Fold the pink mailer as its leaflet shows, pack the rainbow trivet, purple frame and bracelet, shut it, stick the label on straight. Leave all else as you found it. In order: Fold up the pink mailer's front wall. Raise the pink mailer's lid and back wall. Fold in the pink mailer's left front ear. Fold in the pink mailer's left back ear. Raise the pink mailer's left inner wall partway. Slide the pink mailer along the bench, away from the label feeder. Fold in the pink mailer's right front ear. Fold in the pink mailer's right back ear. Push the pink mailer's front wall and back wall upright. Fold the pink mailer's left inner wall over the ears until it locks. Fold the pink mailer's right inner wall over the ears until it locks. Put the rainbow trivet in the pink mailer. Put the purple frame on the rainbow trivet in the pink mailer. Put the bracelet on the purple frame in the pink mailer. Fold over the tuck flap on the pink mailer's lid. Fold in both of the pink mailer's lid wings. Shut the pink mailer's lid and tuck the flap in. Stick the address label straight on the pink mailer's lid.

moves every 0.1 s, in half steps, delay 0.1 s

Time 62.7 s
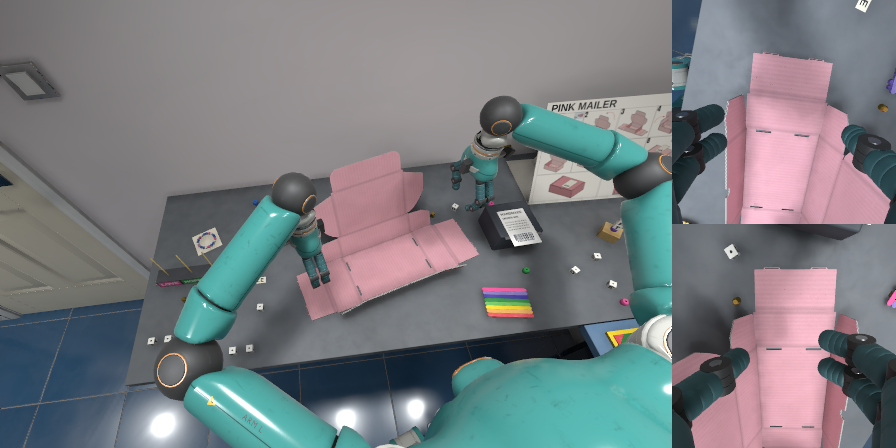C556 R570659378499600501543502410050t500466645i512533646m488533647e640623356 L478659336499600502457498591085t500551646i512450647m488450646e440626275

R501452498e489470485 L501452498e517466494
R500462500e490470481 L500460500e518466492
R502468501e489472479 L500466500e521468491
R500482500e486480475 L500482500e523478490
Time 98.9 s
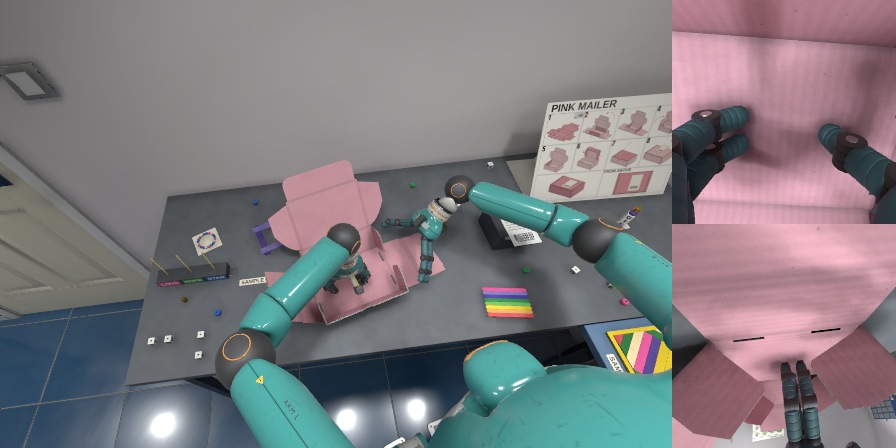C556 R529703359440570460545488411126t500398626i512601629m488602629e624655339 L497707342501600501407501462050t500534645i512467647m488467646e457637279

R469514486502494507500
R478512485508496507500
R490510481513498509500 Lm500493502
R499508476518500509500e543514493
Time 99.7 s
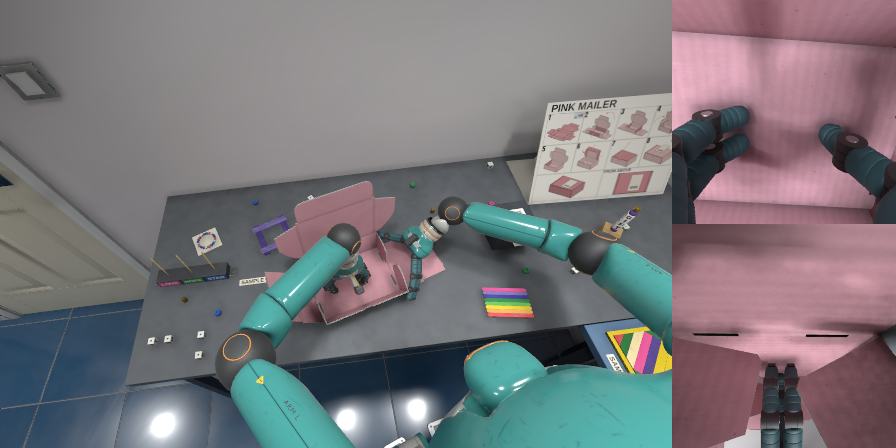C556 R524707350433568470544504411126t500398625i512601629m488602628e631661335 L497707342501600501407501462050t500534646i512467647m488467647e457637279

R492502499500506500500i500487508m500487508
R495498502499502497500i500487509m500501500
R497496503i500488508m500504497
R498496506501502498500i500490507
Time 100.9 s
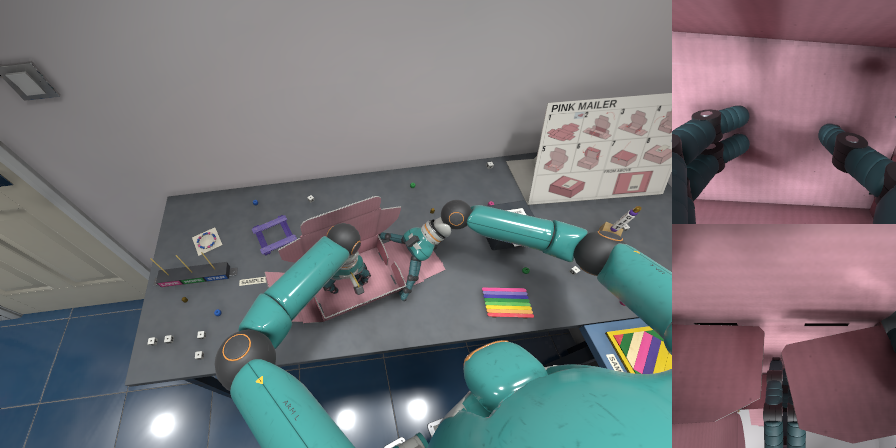C556 R523704351432568474540505408126t500405631i512578643m488595634e632660336 L497707342501600501407501462050t500534646i512467646m488467647e457637279

Rt500509506i500488505m500494502
Rt500511507i500486506m500489505
Li500499501m500494502
Rt500509506i500487505
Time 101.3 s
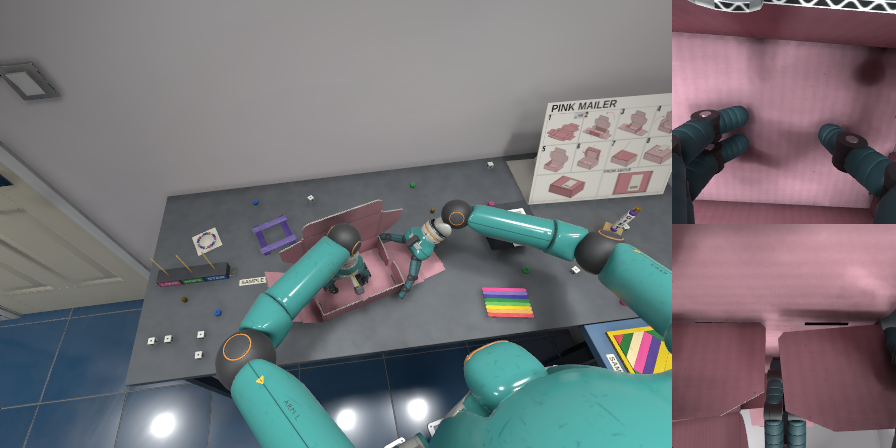C556 R523704351432568474539505408126t500408634i512575646m488585639e632659336 L497707342500600501407501462050t500534645i512467646m488466646e457637279

hold
R496506499500500500500t500508505i500486505 L498512499
Rm500499501 L499472497e493476502
L500426496
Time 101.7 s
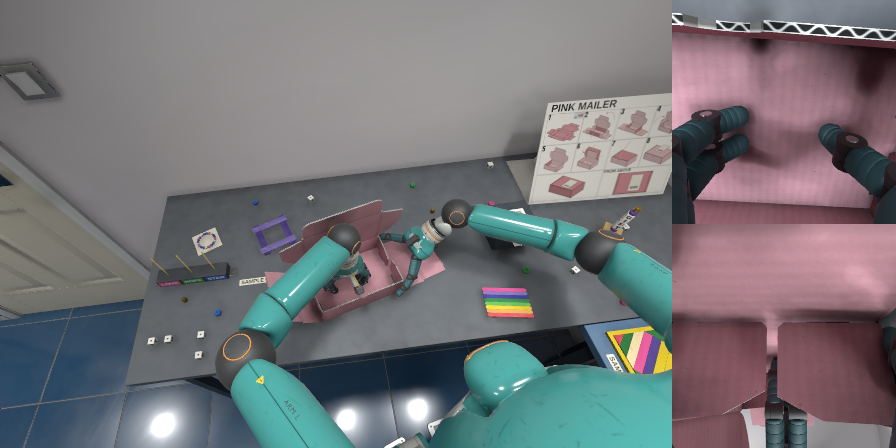C556 R524704351432568474539505408126t500408634i512575646m488581641e632659336 L497707342500600501407501462050t500534646i512467647m488466647e457637279

L501392498i500501500m500502500
Rt500506504i500484505m500499500 L498392495t500501500m500505499
L483400489500500500500
L460418480501500496500t500493500i500506500m500506499
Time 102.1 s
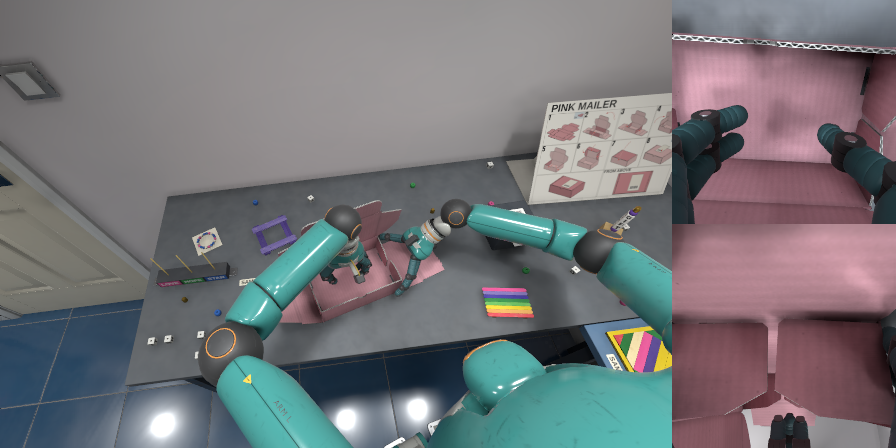C556 R523704351432568474540505408126t500409635i512574646m488580642e632659336 L497687341500600501407500462052t500533646i512466647m488463648e454626279

L430454471504500491500t500487499i500513499m500512499
L407488464507500488500i500513499m500513499
Rt500508505i500483505m500499501 L397504460507500488500t500494500i500506500m500512500
L399508461507500488500t500496500i500505500m500505500e455490412
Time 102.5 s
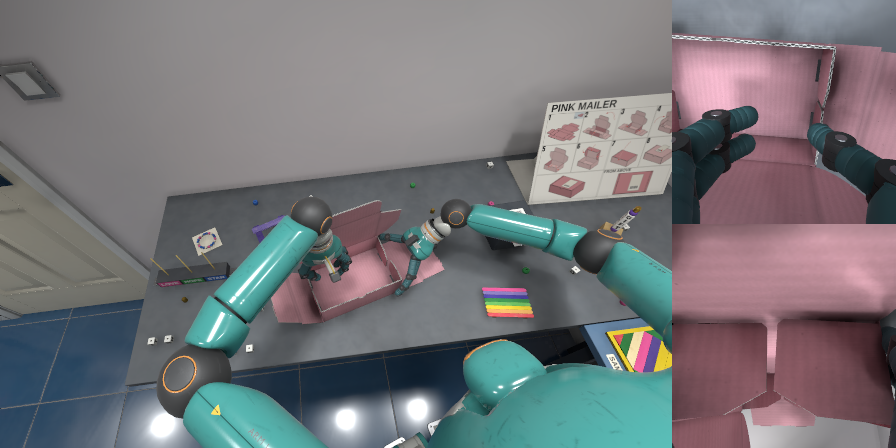C556 R523704351432568474540505408126t500408634i512574647m488579642e632659336 L480675334507600505408508463029t500523645i512477646m488475647e442620262

L399510463508500490500t500499500i500501500m500501500
L397510462508500490500t500494498i500506498m500504498
L397508462507500488500t500499500i500501500m500501500
Ri500482505m500499500 L399510461507500488500t500495499i500504499m500504499
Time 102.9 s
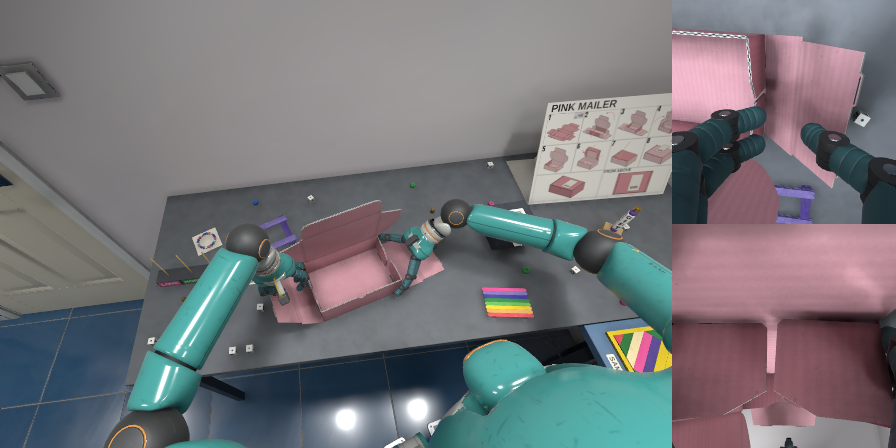C556 R523704351432568474540505408126t500408635i512574647m488579643e632659336 L458677326515598511409518464022t500519645i512481646m488480646e435618244

L401514462509500488500t500493498i500505499m500506499
L412524468511500487500t500502501i500500501m500500501
Rt500513508i500478504m500496503 L447544482512502485500t500504501m500499501
L479560492515502484500i500497501m500497501
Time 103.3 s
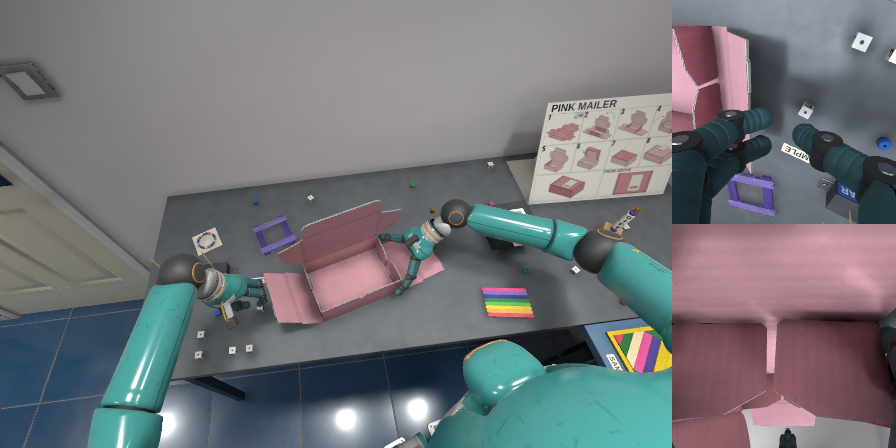C556 R523704351432568474540505408126t500408634i512573647m488577643e632659336 L440679320523596518411528465014t500515644i512484645m488484646e433618235

L498570499517502483500e500532483
L502564501516502487500
L502538501507500492500
Ri500480505m500496502 L502514501
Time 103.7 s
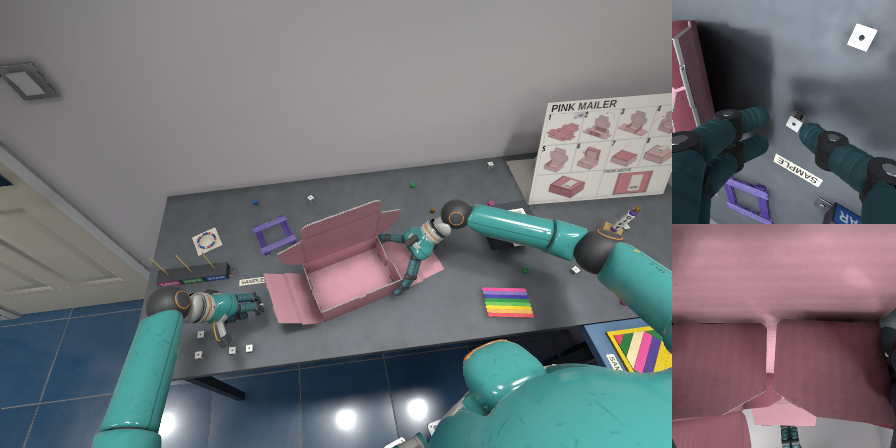C556 R523704351432568474539505408126t500408635i512573646m488576644e632659336 L438694319535589528414543471022t500520645i512481647m488481647e433626231

L500502500500500500500
L500502500
R500500500m500494502
hold
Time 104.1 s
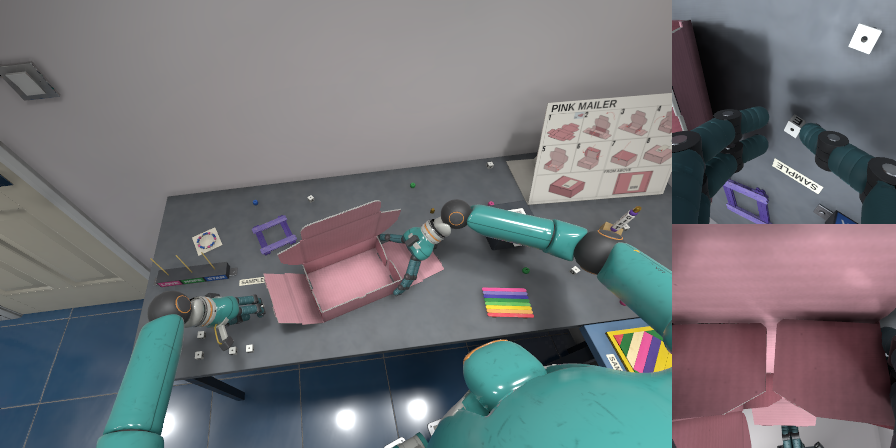C556 R523704351432568474539505408126t500408635i512573646m488576645e632659336 L438694319536589529415543471022t500520645i512481647m488481647e433626231

hold
hold
Rt500510506i500485504m500497501 L524496509499500504500
Rt500503502i500495501m500499500 L545494517497500507500
Rt500499499i500501500m500501500 L541492516496498509500
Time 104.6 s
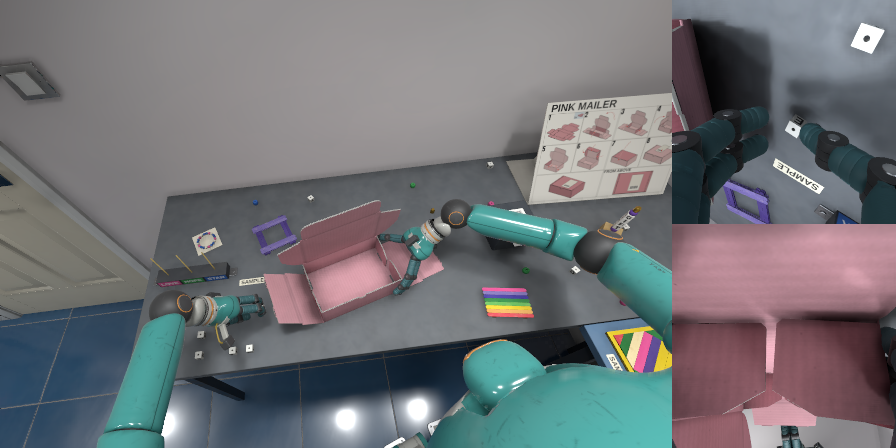C556 R523704351432568474539505408126t500408635i512573646m488575645e632659336 L441693320534590528414542471022t500520645i512481647m488481647e433625232

Rt500498498i500502500m500502500 L522494509496498509500
Rt500497497i500503500m500503500 L511492504497498507500
Rt500496497i500504499m500504499 L509492504497498507500
Rt500493494i500515491m500515490 L511490504495500509500
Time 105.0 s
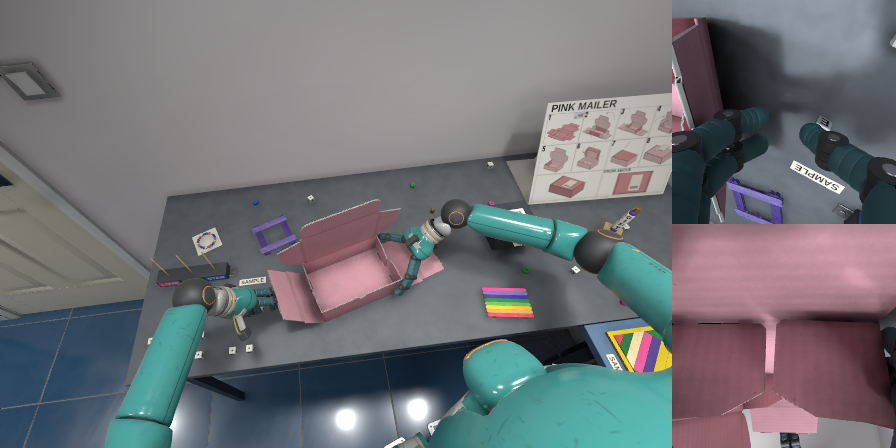C556 R523704351432568474540505408126t500404632i512576645m488579644e632659336 L446692322528592527412535468022t500520645i512481646m488481647e433624233

Rt500495494i500513491m500515489 L515488506494500510500
Rm500514490 L532480512491498518500
Rt500499498m500503498 L547470518488496525500
Rt500502502i500495504m500494504 L559470525490496526500
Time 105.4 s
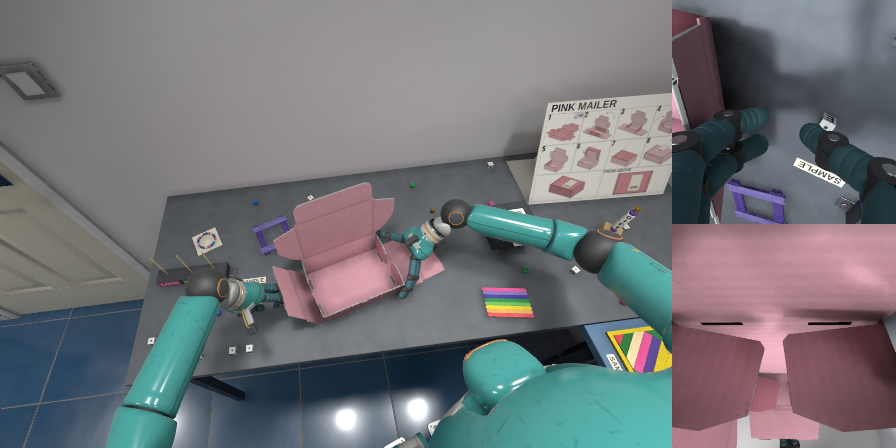C556 R523704351432568474540505408126t500399626i512588638m488593634e632659336 L450689324519596522410526466022t500520645i512481646m488481647e434622236

Rt500506505i500490506m500488507 L563478526493496519500
Rt500511508i500486507m500487507 L566490528498498506500
Ri500489505m500491505 L561498526502502494500e510506534
Rt500509506i500493503 L538502517503502493500
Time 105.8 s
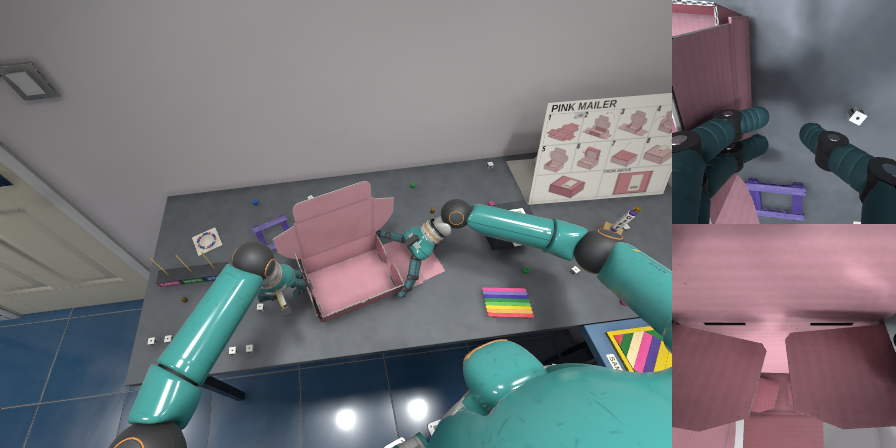C556 R523704351432568474540505408126t500402629i512581642m488586638e632659336 L463684329506598518408512463022t500520645i512481646m488481647e436622247

Ri500494503 L517502506503500493500
Ri500493503 L506504502502500494500i500498501
Ri500492503m500497502 L504504501503502493500
Rt500504503i500492503 L509508504508504484500i500497501
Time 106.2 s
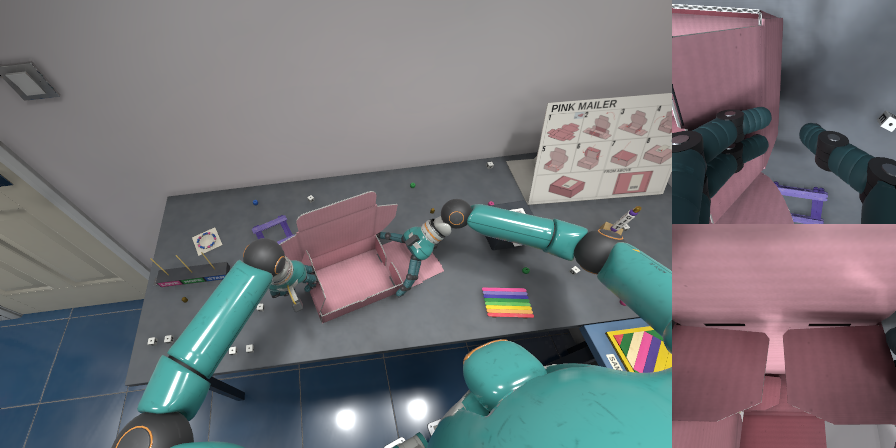C556 R523704351432568474539505408126t500407632i512578644m488583640e632659336 L468684331512597520408518464021t500520645i512483646m488481647e436623249

Ri500491504 L515512506513504477500
Rt500508505i500488505m500494503 L519516507517504472500i500496501
Ri500487505 L520518510518506470500
Rt500508505m500495503 L522522511516506470500i500494501
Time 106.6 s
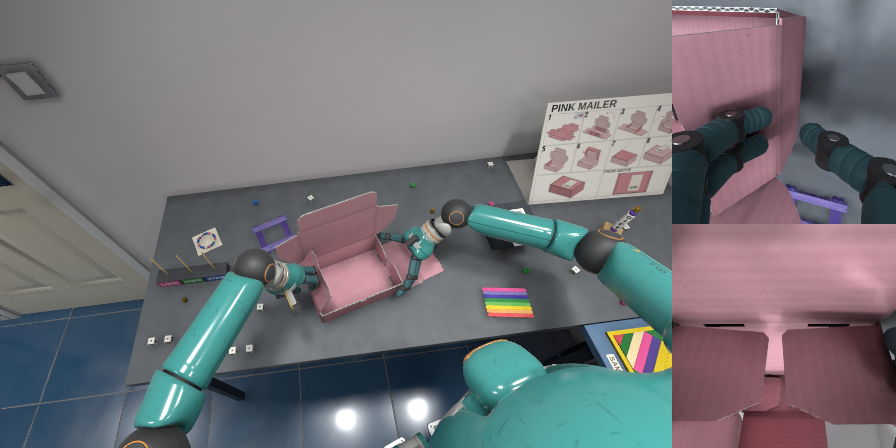C556 R523704351432568474540505408126t500408633i512577644m488582641e632659336 L472687333529591529412537470019t500520645i512485646m488482646e435627243

Rt500507505i500487505 L522524511513506471500i500492502
Ri500486505 L514518508507504481500i500489503
Rt500508505 L507510503i500487504
Rt500508505i500485505 L506504502i500488504
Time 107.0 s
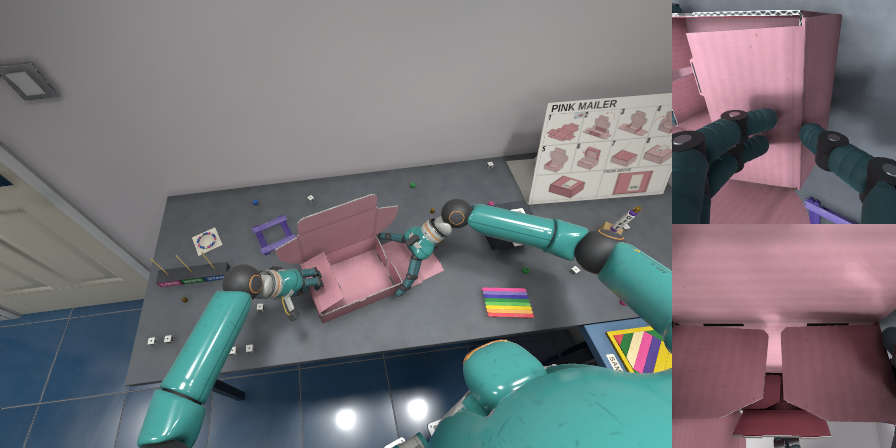C556 R524704351432568474540505408126t500409635i512575645m488580643e632659336 L475690335545583534419554477021t500520645i512484645m488481646e436632241

Ri500484505 Li500491503
L502504501500500500500
Ri500485505 Lt500499500i500499500m500501500
Rt500503502i500494503m500499501 L500510506495500507500t500496499i500505499m500503499
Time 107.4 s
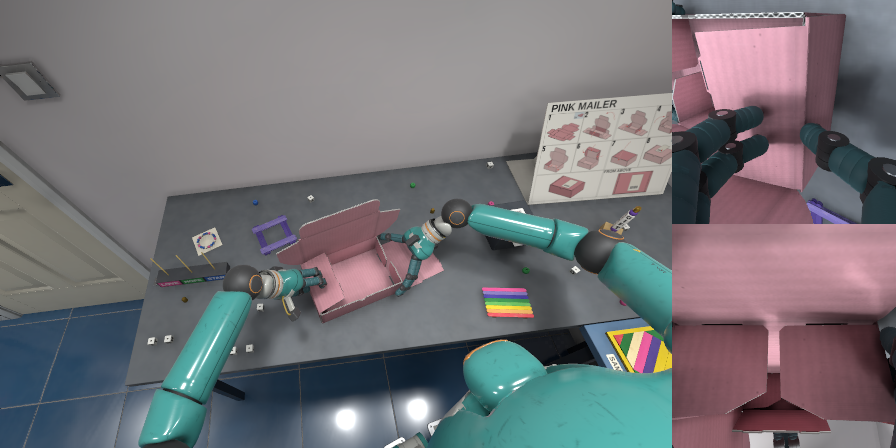C556 R524704351432568474540505408126t500410635i512574646m488579643e632659336 L475690335545582535419554477025t500520645i512476647m488481646e436632241

Rt500500499i500501500m500501500 L497518514488500515500t500495499i500507498m500504499
Rt500498499i500502500m500502499 L498522516484498524500t500496499
Rt500497498i500503499m500503498 L502524511485498528500
Rt500497497i500503498m500503497 L505520508486496531500
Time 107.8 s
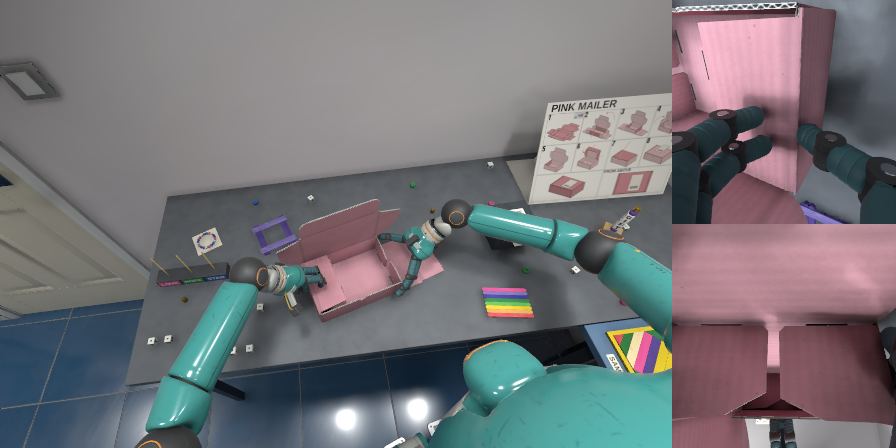C556 R523704351432569474540505408126t500407633i512577645m488581642e632659336 L474693337534590528413542472019t500518644i512479647m488485646e438631249

Rm500503498 L507522505485494533500t500499500i500503499m500499500
L506526502488496532500t500501500i500501500
Ri500502499m500502498 L504534501488496530500
Rt500500501i500509494m500504497 L502536501489496524500e516502536
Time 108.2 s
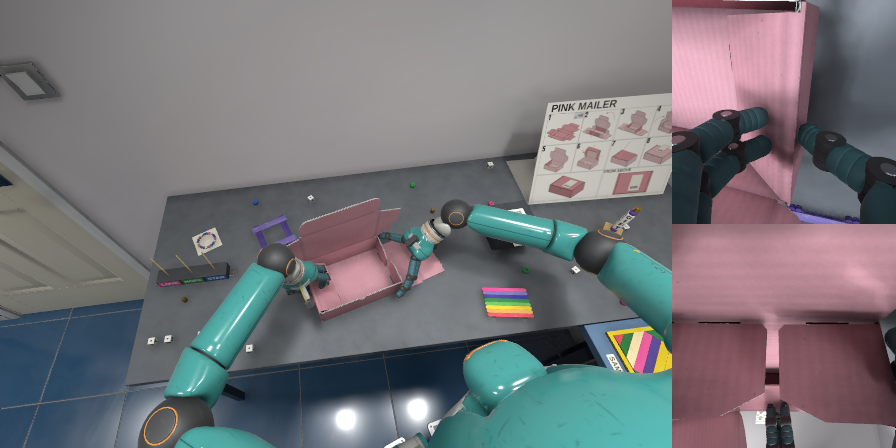C556 R523704351432568474540505408126t500405631i512579644m488584640e632659336 L475697337513597521408520467020t500519645i512480646m488483646e441631257

Rt500502502i500511492m500505497 L500532500490496520500t500497499i500502500m500502500
Rt500503504 L498528499494498517500t500495498i500503499m500504499
Rt500504504 L498524499496498511500t500494498i500504499m500505499
Ri500502499 L496516499499500504500t500494499i500504499m500506499
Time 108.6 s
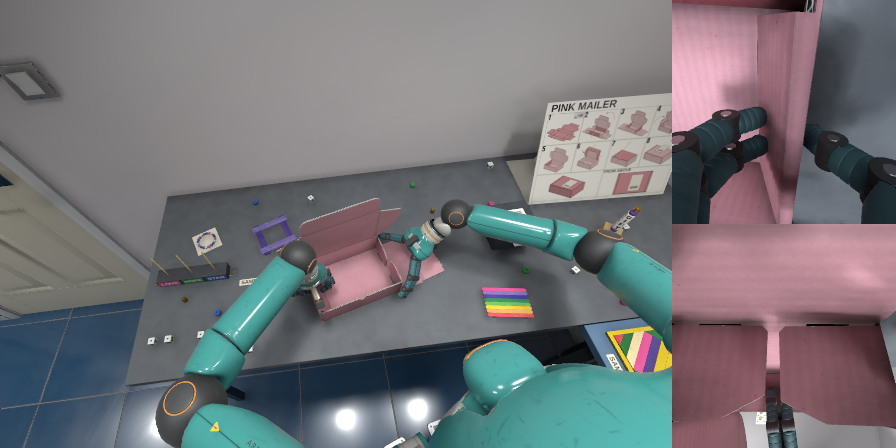C556 R523704351432568474539505408126t500407633i512588637m488589637e632659336 L476702338501599515407506464020t500519644i512481646m488482646e443632262

Ri500501500 L494510498500500494500t500494498i500504499
Rt500503502 L490508498501500487500t500493498i500505499m500507498
Rt500503502 L488508498501502485500t500492498i500506499m500508498
Rt500503502 L490506498503502486500i500507498m500509497
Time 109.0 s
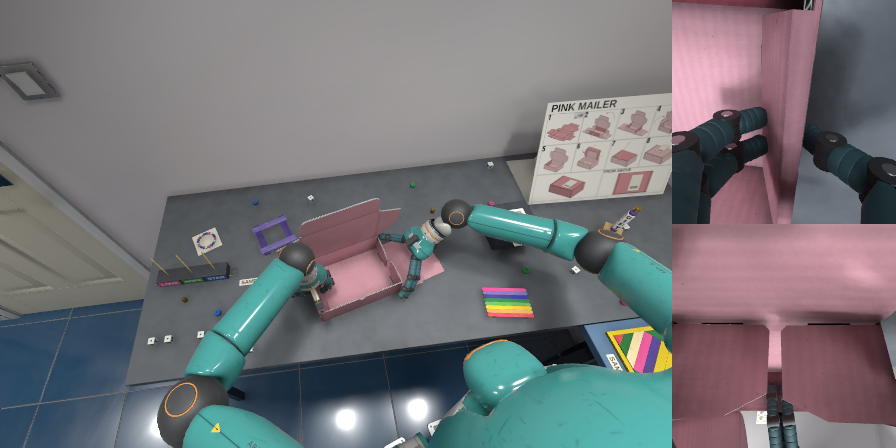C556 R523704351432568474539505408126t500408635i512590636m488589637e632659336 L475703338507598516407512465019t500518644i512481646m488482646e442632260

L490506498503500486500t500492498m500510497
L488504498503500486500t500491497i500509497m500512496
Rt500502501 L490502498503502486500t500491497i500510497m500513496
Rt500501501 L492502499t500490496i500511496m500514495
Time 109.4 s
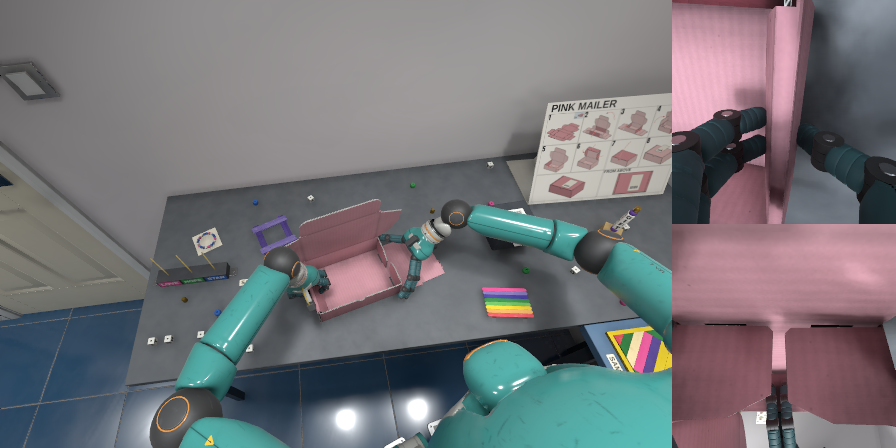C556 R523704351432568474539505408126t500410636i512590636m488589637e632659336 L474703337517597519409523467017t500516644i512481646m488482646e441633256

Rt500499500 L496502500500500496500
Rt500499499 Lt500489496i500512496m500515494
Rt500499499
Lt500487495i500513495m500517493
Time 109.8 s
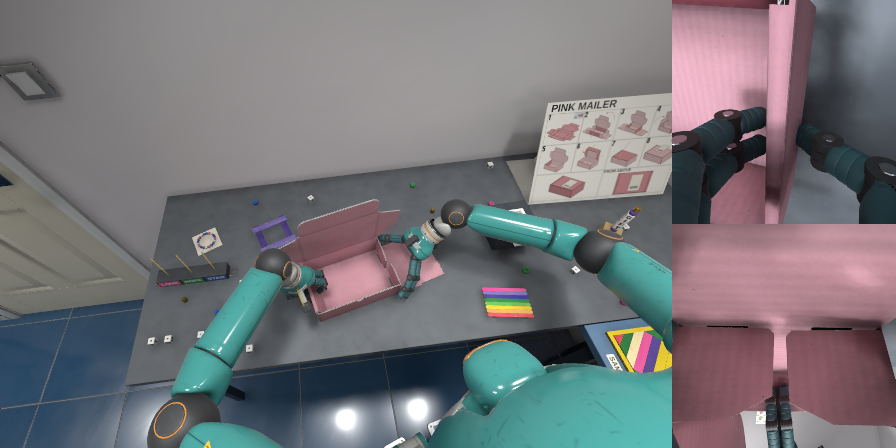C556 R523704351432568474540505408126t500410636i512590636m488589637e632659336 L473703337521596519409526467017t500516644i512482646m488482646e440634255

hold
Lt500486494i500514495m500518493
R501500498m500501499
Lt500484493i500515494m500519492
hold
Lt500483493i500516494m500520492
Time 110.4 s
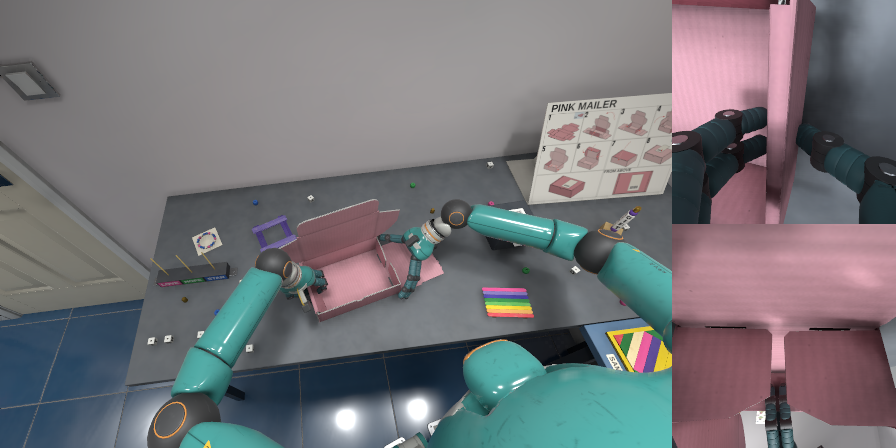C556 R523704351432568474539505408126t500409635i512590636m488590636e632659336 L473703337520596519409526467016t500516644i512482646m488482646e440633255

hold
Lt500482492i500517493m500521491
L498502499501500496500t500481492i500518493m500522491
L498502499503500493500t500480491i500518492m500522490
